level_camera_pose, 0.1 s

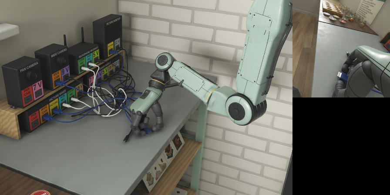R 26 709 1087, 14 97 -22, -84 0 -55, 17, tips 22 31 129, 23 81 130, 8 53 89, -14 49 80. Base. Camera 707, 1 46 89, 100 -2 0
R507677522514597478416500445017t500500500i500500500m500500500r500500500 B500500500

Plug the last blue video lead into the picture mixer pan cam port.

R506678523514597478416500445017r500500499
